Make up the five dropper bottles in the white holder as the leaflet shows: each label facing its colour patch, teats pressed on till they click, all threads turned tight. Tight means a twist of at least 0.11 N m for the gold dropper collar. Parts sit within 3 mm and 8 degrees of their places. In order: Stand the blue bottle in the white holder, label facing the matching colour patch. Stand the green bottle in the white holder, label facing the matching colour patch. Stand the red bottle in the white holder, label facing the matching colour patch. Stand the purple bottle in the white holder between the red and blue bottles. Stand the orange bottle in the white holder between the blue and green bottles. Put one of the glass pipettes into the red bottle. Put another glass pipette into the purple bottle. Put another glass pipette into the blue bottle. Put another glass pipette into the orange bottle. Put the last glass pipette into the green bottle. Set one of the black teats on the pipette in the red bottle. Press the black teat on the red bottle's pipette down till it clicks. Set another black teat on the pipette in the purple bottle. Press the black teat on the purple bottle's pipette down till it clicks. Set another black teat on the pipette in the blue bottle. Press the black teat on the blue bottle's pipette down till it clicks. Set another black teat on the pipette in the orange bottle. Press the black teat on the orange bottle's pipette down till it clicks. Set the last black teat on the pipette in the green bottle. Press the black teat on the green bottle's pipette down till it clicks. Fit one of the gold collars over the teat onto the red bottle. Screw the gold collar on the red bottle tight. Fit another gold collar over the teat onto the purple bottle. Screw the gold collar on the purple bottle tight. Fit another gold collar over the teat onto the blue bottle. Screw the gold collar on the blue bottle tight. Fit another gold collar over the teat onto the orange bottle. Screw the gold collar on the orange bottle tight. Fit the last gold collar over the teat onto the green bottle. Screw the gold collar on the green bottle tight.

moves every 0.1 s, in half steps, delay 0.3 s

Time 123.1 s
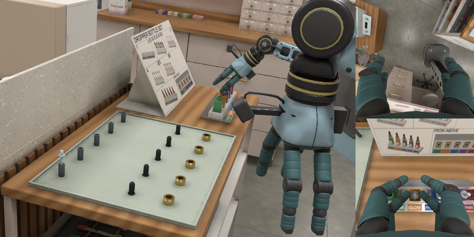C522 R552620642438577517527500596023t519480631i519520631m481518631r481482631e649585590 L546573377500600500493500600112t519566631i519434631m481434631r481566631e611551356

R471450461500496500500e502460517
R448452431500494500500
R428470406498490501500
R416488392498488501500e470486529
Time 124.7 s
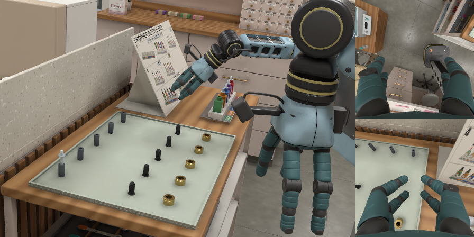C522 R510614588437577505508500600023t519480631i519520631m481520631r481480631e615570609 L546573377500600500493500600112t519566631i519434631m481434631r481566631e611551356

R411498381498486501500
R411498381498488501500
R410498379498488501500
R410498379498488501500
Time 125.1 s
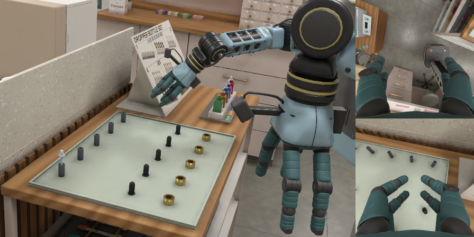C522 R497614572436577501502500600023t519480631i519520631m481520631r481480631e598563610 L546573377500600500493500600112t519566631i519434631m481434631r481566631e611551356

R410498382500486503500
R410498382500486503500
R410498382498486501500e393480405
R410496382498486501500
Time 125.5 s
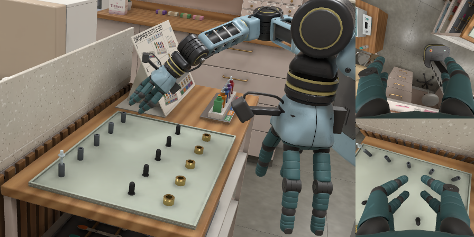C522 R480614551436577496495500600023t519480631i519520631m481520631r481480631e570553599 L546573377500600500493500600112t519566631i519434631m481434631r481566631e611551356

R410496382500488503500
R410496382500488503500
R410496382500488503500
R410496382498488501500
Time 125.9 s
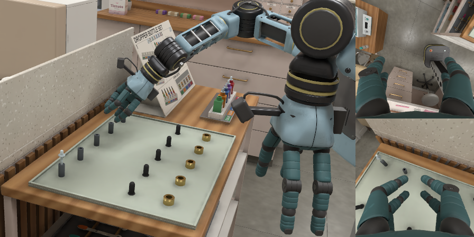C522 R465614532437577492487500599023t519480631i519520631m481520631r481480631e553551584 L546573377500600500493500600112t519566631i519434631m481434631r481566631e611552356

R413500385498488501500
R423518400497488503500
R439534418498490504500
R461534449
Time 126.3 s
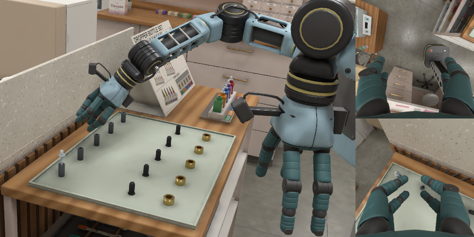C522 R450614512438578488481500598023t519480631i519520631m481520631r481480631e542554563 L546573377500600500493500600112t519566631i519434631m481434631r481566631e611552356

hold
hold
hold
hold
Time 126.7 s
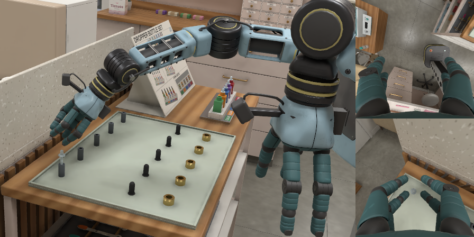C522 R441619499438577484476500597023t519480631i519520631m481520631r481480631e538561548 L546573377500600500493500600112t519566631i519434631m481434631r481566631e611552356

hold
R501524502
R503544503
R503544503
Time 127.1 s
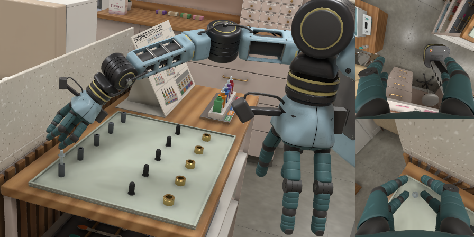C522 R440619499438577484475500597023t519480631i519520631m481520631r481480631e538561548 L546573377500600500493500600112t519566631i519434631m481434631r481566631e611552356

hold
hold
hold
hold
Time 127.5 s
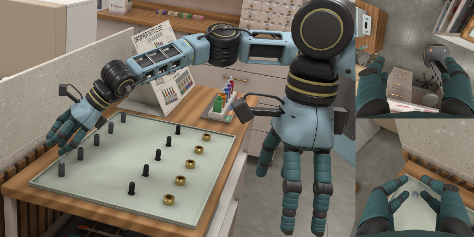C522 R440625499438577484475500597023t519480631i519520631m481520631r481480631e538564547 L546573377500600500493500600112t519566631i519434631m481434631r481566631e611552356

hold
hold
R504498505
hold
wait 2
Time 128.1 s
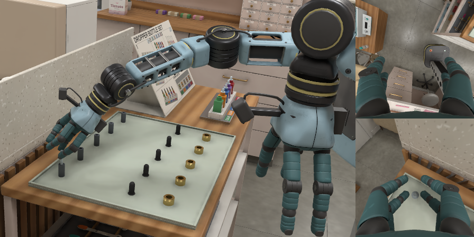C522 R440626499438576484475500597023t519480631i519520631m481520631r481480631e538565547 L546573377500600500493500600112t519566631i519434631m481434631r481566631e611552356

hold
Rm500496501r500504501
hold
Rm500496501r500504501
Rm500495500r500506500
Rm500494500r500507500
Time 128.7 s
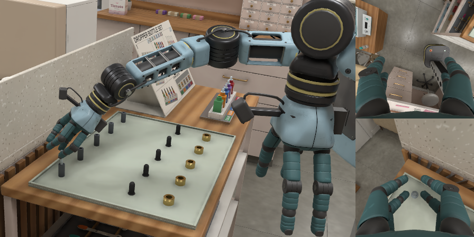C522 R440626499438576484476500597023t519480631i519520631m481518631r481482632e538564547 L546573377500600500493500600112t519566631i519434631m481434631r481566631e611552356

Rm500493499r500507499
Rr500505499
Rm500496499
Rm500494498r500505498
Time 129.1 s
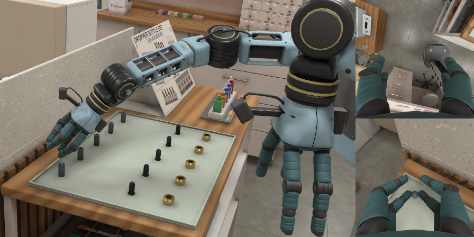C522 R440626499438576484476500597023t519480631i519520631m481513632r481488632e538564547 L546573377500600500493500600112t519566631i519434631m481434631r481566631e611552356

Rm500492498r500508497
Rr500510496
Rm500492498
Rm500491497r500510496
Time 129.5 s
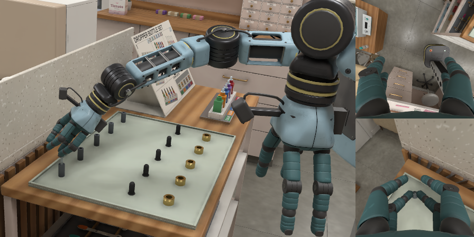C522 R440626499438576484476500597023t519480631i519520631m481510632r481490632e538564547 L546573377500600500493500600112t519566631i519434631m481434631r481566631e611552356

Rm500490496r500510496
R504484502
R503460503
R503450503
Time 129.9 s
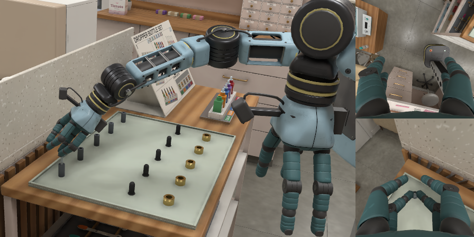C522 R440626499438576484476500597023t519480631i519520631m481510632r481490632e538564547 L546573377500600500493500600112t519566631i519434631m481434631r481566631e611552356

R503460503
hold
hold
hold
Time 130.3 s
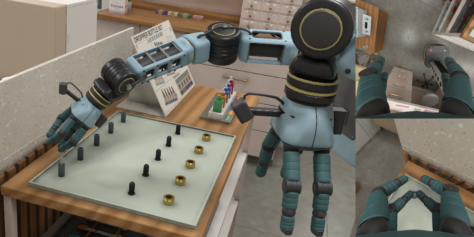C522 R440621499437576484476500597023t519480631i519520631m481510632r481490632e538561548 L546573377500600500493500600112t519566631i519434631m481434631r481566631e611552356

hold
R511464512
R522434526500502500500
R546432555500504500500
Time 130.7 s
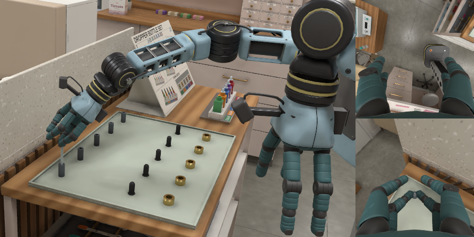C522 R440619499438576484476500597023t519480631i519520631m481510632r481490632e538561548 L546573377500600500493500600112t519566631i519434631m481434631r481566631e611552356

R573452583500508500500e534440611
R589472605500510500500e548448628
R597484614499510498500e559466631
R602488616500510497500e570476625
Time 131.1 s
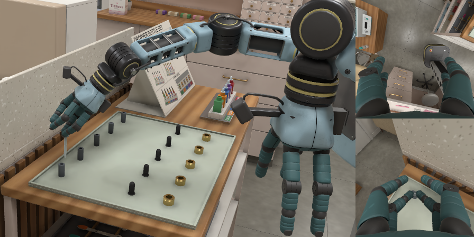C522 R444611504437576485477500597023t519480631i519520631m481510632r481490632e541554560 L546573377500600500493500600112t519566631i519434631m481434631r481566631e611552356

R602488616499510496500
R600488614500510497500
R600488614500510497500
R599488616500510497500
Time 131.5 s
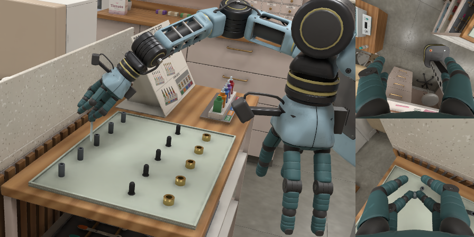C522 R459608522436576489482500598023t519480631i519520631m481510632r481490632e551548581 L546573377500600500493500600112t519566631i519434631m481434631r481566631e611552356

R599488616499510498500
R599490616500510497500
R600490614500510497500
R600490614500510497500
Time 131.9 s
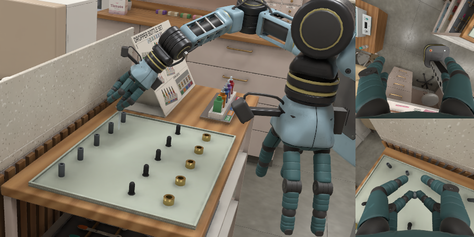C522 R473606538435576491487500599023t519480631i519520631m481510632r481490632e563549594 L546573377500600500493500600112t519566631i519434631m481434631r481566631e611552356

R600490614500512497500
R599488616502512499500
R597488614502510499500
R599488616502510499500e640572499
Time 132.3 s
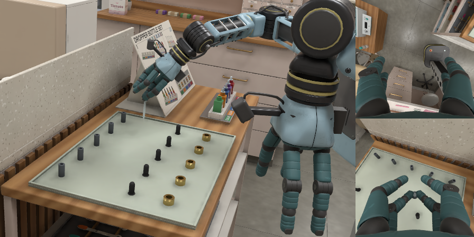C522 R490604559435576495493500600023t519480631i519520631m481510632r481490632e590558608 L546573377500600500493500600112t519566631i519434631m481434631r481566631e611552356

R599488616499510498500e634576483
R599490616499512498500
R597490614499512498500
R599492616502512499500
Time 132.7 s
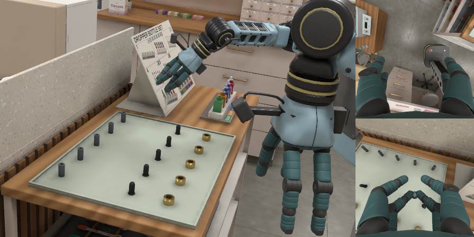C522 R506601577435576499499500600023t519480631i519520631m481510632r481490632e613570610 L546573377500600500493500600112t519566631i519434631m481434631r481566631e611551356

R600492614502510499500e598544451
R602494616502510499500e590540448
R602494616502510499500e577534448
R600494617502510499500e564528452
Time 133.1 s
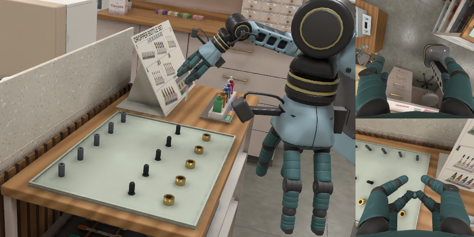C522 R521600596435576502505501600023t519480631i519520631m481510632r481490632e632579603 L546573377500600500493500600112t519566631i519434631m481434631r481566631e611551356

R597498614502510499500e552522457
R588514604502510499500e544518462
R575530586500508497500e535516467
R550528557
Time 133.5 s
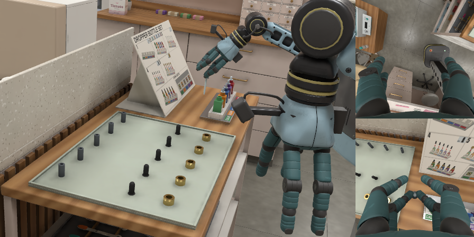C522 R537599614435576506510500600023t519480631i519520631m481510632r481490632e643584595 L546573377500600500493500600112t519566631i519434631m481434631r481566631e611551356

R526518530500504500500
hold
R505502503
hold
